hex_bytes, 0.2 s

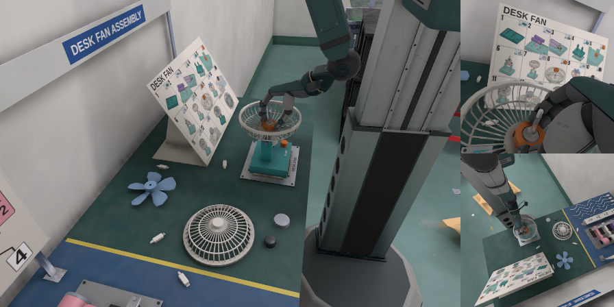R 98 453 700, -36 91 -21, -69 -10 72, 33, tips 14 23 124, 21 68 124, 4 74 125. Base. Camera 608, -2 63 78, 100 4 0

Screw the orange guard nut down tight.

7F38017F27069DA957D2780080E7F68008008007FE7F47FA800800800
